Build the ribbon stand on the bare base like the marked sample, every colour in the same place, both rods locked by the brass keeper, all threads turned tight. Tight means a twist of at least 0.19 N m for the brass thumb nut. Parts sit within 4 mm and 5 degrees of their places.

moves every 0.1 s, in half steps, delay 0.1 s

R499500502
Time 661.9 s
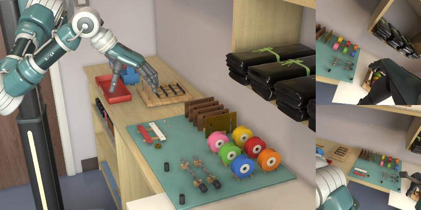C525 R476610507500600500600500505096t515488623i521606624m504606625r487607622l472604602e385607504

hold
Ri501500500r500489501l500498501
R498498504i502500500m501500500r500458494l502476507
Ri502500500m502500500r502437467l506446496
Rm502500500r503450448l507440468
Rl505463455
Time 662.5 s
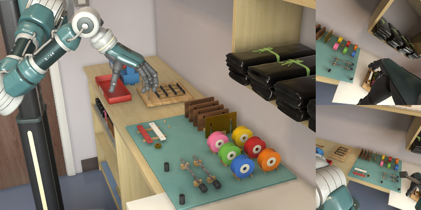C525 R476610507500600500600500505096t515488623i523605624m505606625r487576620l473588608e385607504

Rr501497480l501490465
Rl500500486
Rr500501495l500501494
R506506510498496499500
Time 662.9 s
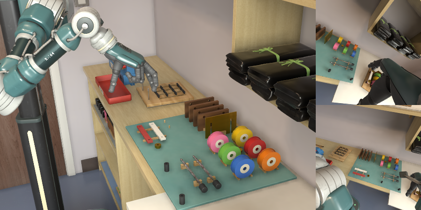C525 R476610507500600500600500505096t515488623i523606624m506606625r490539570l478538563e385607504

R515514523498490499500r500500498
R527526543499482497500r500500499
R540538558498474495500
R547546566496470494500
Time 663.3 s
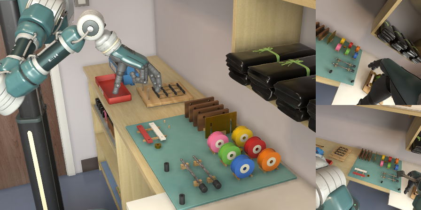C525 R479613512501600500599499513096t515488623i523606624m506606625r490540567l479539560e386607503

R549550572496468494500
R550552575496466494500
R552552574496466494500
R552552574496466494500
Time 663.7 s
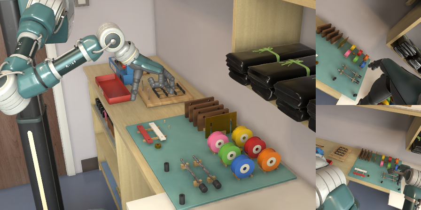C525 R490624526505600497593496536096t515488623i523606624m506606625r490540566l479539560e392606501

R552550574499466493500
R550550575499466493500
R550552575497466492500
R551552573497466492500
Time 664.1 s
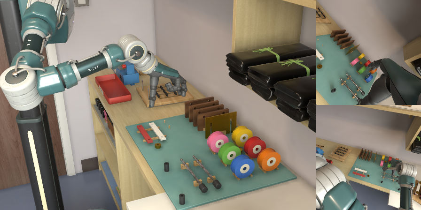C525 R501635542509600497581494558096t515488623i523606624m506606625r490540566l479539560e404601497

R553550572497466492500e570552534
R552550574496466494500e569568549
R551550575496466494500
R548548574496468494500
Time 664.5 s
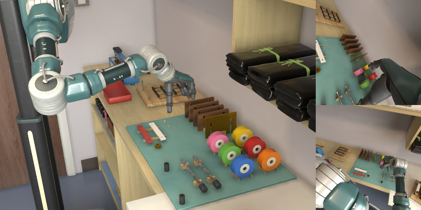C525 R513647557514599497563493577096t515488623i523606624m506606625r490540566l479539560e420610504

R544544567499470493500
R535536554498474495500
R523524539497482496500
R512512522499490497500
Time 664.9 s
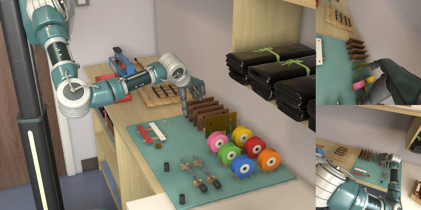C525 R523657571518598499544493590096t515488623i523606624m506606625r490540566l479539560e433619515

R503504508
hold
hold
hold
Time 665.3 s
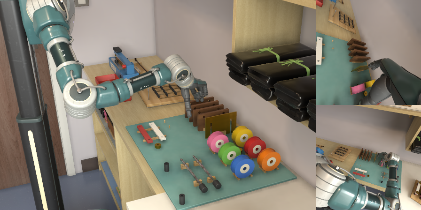C525 R525659574519598500540492591096t515488623i523606624m506606625r490540566l479539560e435620518

R498498504
hold
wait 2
R497498501e501508498
Re502512496
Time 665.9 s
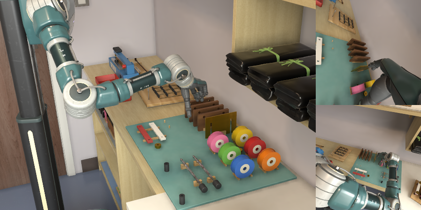C525 R525659574519598500540492591096t515488623i523606624m506606625r490540566l479539560e435620518

Re503512495
Re504512496
Re504514496
Re504516496
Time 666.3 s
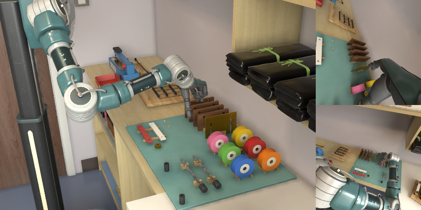C525 R525659574519598500540492591096t515488623i523606624m506606625r490540566l479539560e436623517

Re504518496
Re507522495
Re507524495
Re507524495
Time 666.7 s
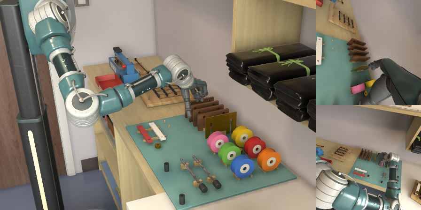C525 R525659574519598500540492591096t515488623i523606624m506606625r490540566l479539560e437627516

Re510524494
Re510526494
R497496501e510526494
Re509526496
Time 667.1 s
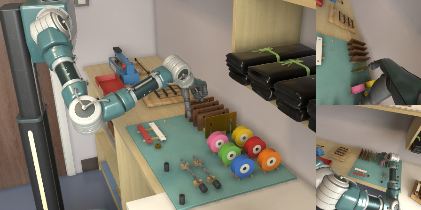C525 R525659574519598500540492591096t515488623i523606624m506606625r490540566l479539560e439633515

Re511526496
Re511526496
R496500503e511526496
Re511526496
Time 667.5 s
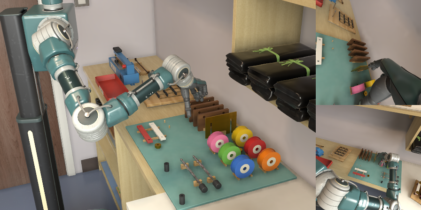C525 R525659574519598500540492591096t515488623i523606624m506606625r490540566l479539560e441638514

Re513526497
Re514526498
Re514528498
Re514528498
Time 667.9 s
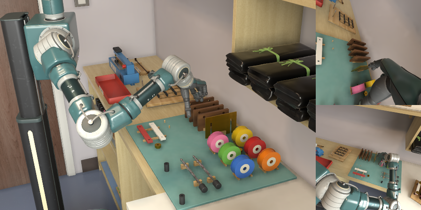C525 R525659574519598500540492591096t515488623i523606624m506606625r490540566l479539560e444644513

Re514528498
R497500501e515528501
Re515526501
Re515526501
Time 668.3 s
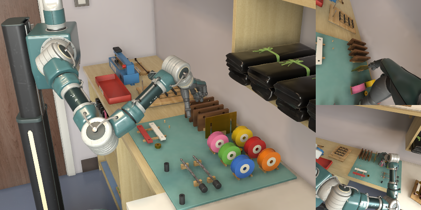C525 R525659574519598500540492591096t515488623i523606624m506606625r490540566l479539560e447650513

Re517526502
Re517526502
Re517524502
R497500501498500499500e516524504
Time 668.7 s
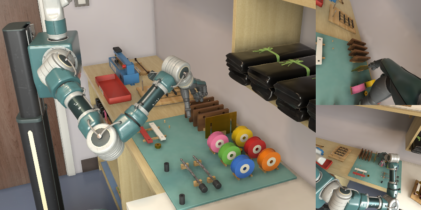C525 R525659574519598500540492591096t515488623i523606624m506606625r490540566l479539560e451656514

Re516522504
Re513518502
Re510516503
Re508514502
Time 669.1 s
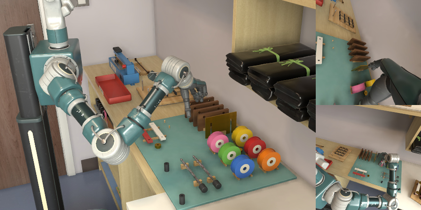C525 R525659573519598500540492591096t515488623i523606624m506606625r490540566l479539560e454660514

Re508512502
hold
Re504508500
hold
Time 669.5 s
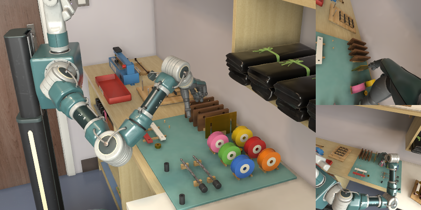C525 R525659574519598500540492591096t515488623i523606624m506606625r490540566l479539560e456663515

R499502502
R498500504
hold
hold
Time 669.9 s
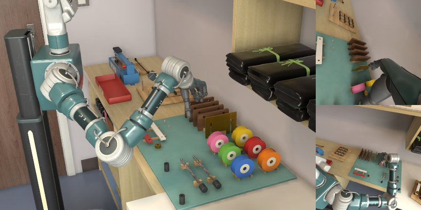C525 R525659574519598500540492591096t515488623i523606624m506606625r490540566l479539560e457663515

hold
B500501504
B498503516
B496507534
B494511551
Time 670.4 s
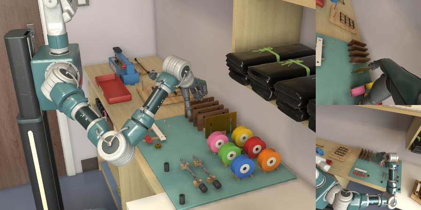C525 R526659578519598501537492592096t515488623i523606624m506606625r490540566l479539560e458663517

B493513560
B493513562
B493511556
B495509544
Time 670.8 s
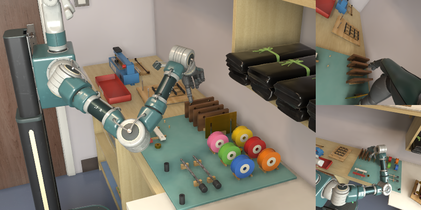C525 R526659609519598504520492598096t515488623i523606624m506606625r490540566l479539560e471663535

B497505527
B499502510
hold
hold
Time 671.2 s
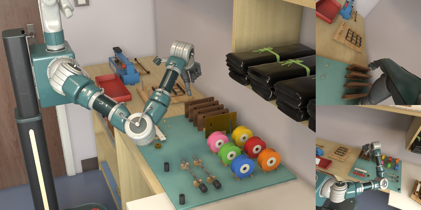C525 R525659621519598505513492599096t515488623i523606624m506606625r490540566l479539560e476663546

hold
hold
hold
hold
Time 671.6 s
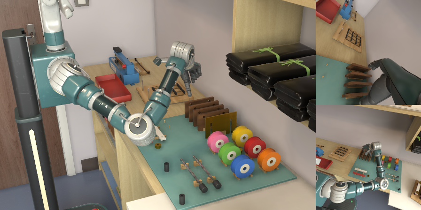C525 R525659620519598505513492599096t515488623i523606624m506606625r490540566l479539560e476663545

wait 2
Re496478478
Re492458462
Re490452461
R496498503e490454466
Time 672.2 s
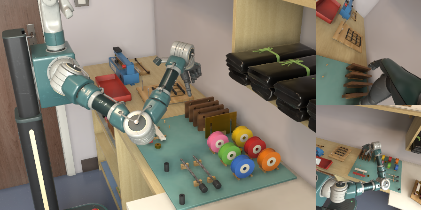C525 R525659621519598505513492599096t515488623i523606624m506606625r490540566l479539560e475659541

Re492456471
Re492464476
R497500501
hold
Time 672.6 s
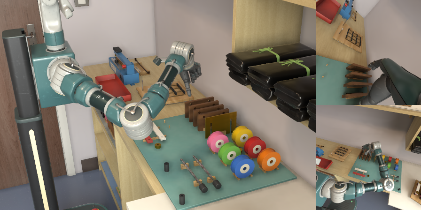C525 R525659621519598505513492599096t515488623i523606624m506606625r490540566l479539560e474649535

hold
hold
R503510517500494500500t500504501i500493501m500496500
R509522536499486497500t500509501i500488501m500491500
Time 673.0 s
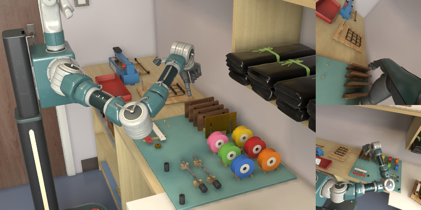C525 R525659621519598505513492599096t515488623i523605624m506606625r490540566l479539560e473649535

R518540558498478495500t500511501i501486501m500488500
R524550573498470495500t500513500i501488500m500488500
R528556582498468495500t500512500i500489500m500488500
R527556583499468493500t500512500i500489500m500488500
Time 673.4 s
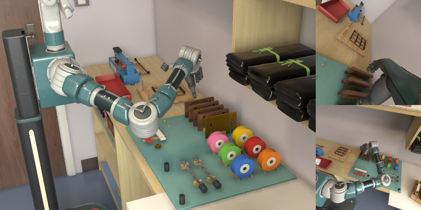C525 R530669634520598508494493600072t515502624i524588626m506592625r490540566l479539560e479654545

R526554581499468493500t500513500i500489500m500488500
R524550573499470493500t500512500i500488500m500488500
R518538556498478495500t500510500i500488500m500488500
R511524537500486496500t500509500i500494500m500488500
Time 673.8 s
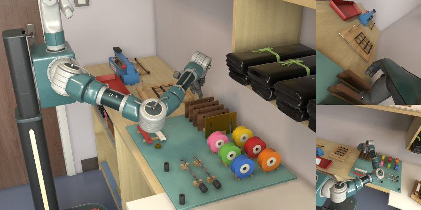C525 R536680649522597511474495596046t515516624i524575626m506578625r490540566l479539560e486659562

R503512517501492498500t500509500i500494500m500495500
R499504506t500503500m500495500
Rt500503500
Rt500503499i500497499m500497499
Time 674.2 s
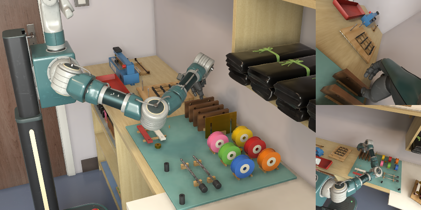C525 R538683654522597513467495594026t515525624i524566626m506567626r490540566l479539560e487660568

Rt501512497i499494498m500494498r500501498l500500498
Rt500502500i500499500m500499500r500501500l501500500
R496498500t500506499i499498499m500497499r500500499l500500499
R496496500t499495502i500504501m500503501r500500501l500500501
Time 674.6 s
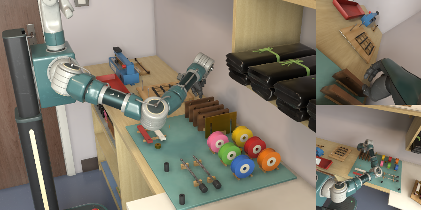C525 R538683654522597513467495594016t516532623i523562625m506563625r490541565l479539559e487660568

hold
R497498501r500500501
hold
hold
R498514499
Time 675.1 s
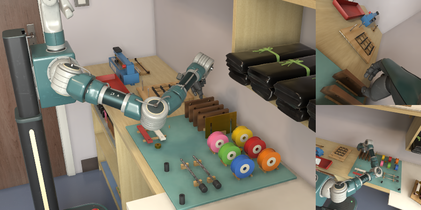C525 R537683654522597513467495594022t515528625i523565625m506565625r490540566l478539560e487660568

R501528498498502499500
R501532498
R498526499e497504496
hold
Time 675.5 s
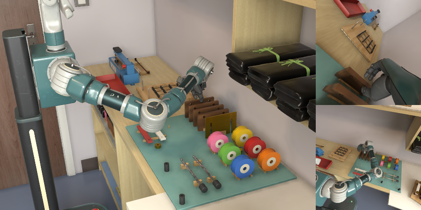C525 R538688654523597512468496595022t515528625i523565625m506566625r490540566l478539560e486662567

R497502501
R497500501
Rt500507500i500495500m500495500
hold
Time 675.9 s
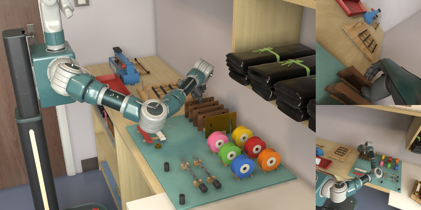C525 R538690653523597512468496595022t515528625i523565625m506566625r490540566l478539560e486662566

Rt500507500i500494500m500495500
Rt500506500i500494500m500495500
Rt500506500i500494500m500495500
Rt500503499i500498500m500499500
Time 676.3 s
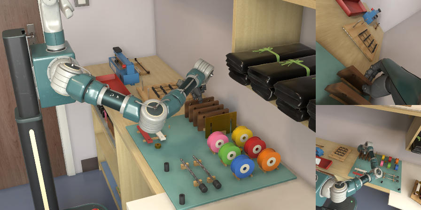C525 R538690653523597512468496595010t515535625i523560626m506560625r490540566l478539560e486662566

Rt501508497i499497498m500498498r500500499l500500499
Rt501513495i499495497m500496497r500500497l501500497
Rt502514495i499494497m500495497
Rr500500497l501501497
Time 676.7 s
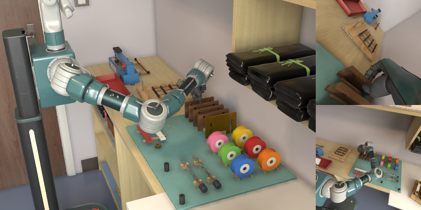C525 R538690653523597512468496595008t515536625i524559626m506559625r490540565l479539558e486662566

Rt501512496r500500497l501500498
Rl500500498
Rr500500497l500500498
hold
Rr500500497l500501498
R497488501
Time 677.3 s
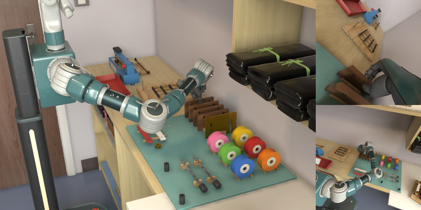C525 R538690653523597512468496595007t515537625i524559625m506559625r491540560l479540554e486662566

R496468503
R491458518r499501499l500501498
R478462543
R466474568500502500500
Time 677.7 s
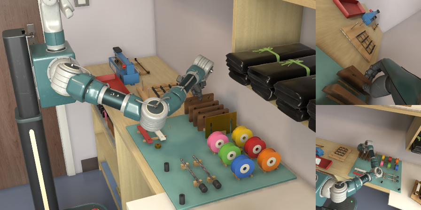C525 R537685655523597512468496595007t515537624i524559625m506559625r490540558l479541552e487660568

R458484587503502499500r500501499
R455492594503502499500
R454496595502504501500
R452496595504504502500t502512496r500502499
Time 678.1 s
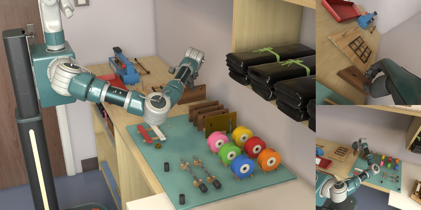C525 R529681672523596513469495595007t515537624i524559625m506559625r490542556l478541551e489660578

R454494595e504496563
R455494594503502499500
R455494594503502499500
R453496593504502500500
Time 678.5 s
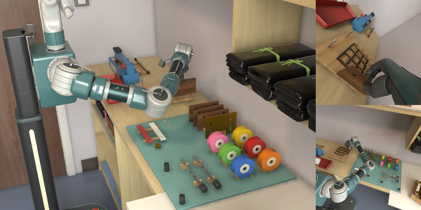C525 R520680693523596514471493595007t515537625i524559625m506559625r490543556l478541551e490659592

R454496595
R455494594503504499500
R454494595502504501500
R454496591502502501500
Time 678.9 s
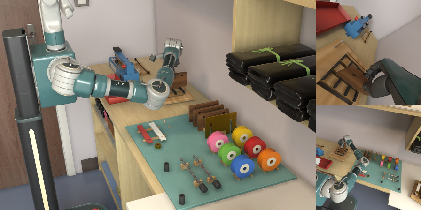C525 R510680713523596515473491596007t515537625i524559625m506559625r490543556l478541551e488658608

R456496587504502500500e484472568
R465502570e492462547
R479512541e497470528
R489514517e499486511
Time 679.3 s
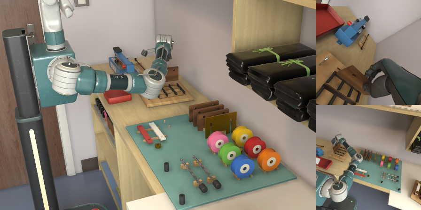C525 R501679732522596517474489596007t515537625i524559625m506559625r490543556l478541551e485652623

R496506504
R498500499
hold
hold
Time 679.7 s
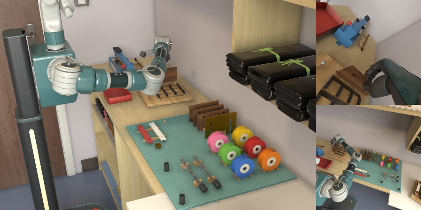C525 R500681734522596517475489596007t515537625i524559625m506559625r490543556l478541551e484650624

hold
hold
R499500497
hold
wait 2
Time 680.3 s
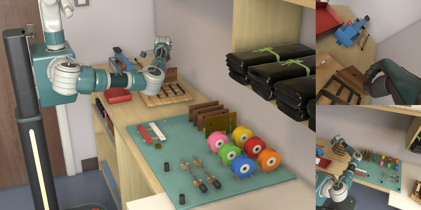C525 R501682734522596517475489596007t515537625i524559625m506559625r490543556l478541551e485651624

hold
R498502499e503492499
R501504498498502499500e504484500
R501502498e504486502
R499504497e503492499
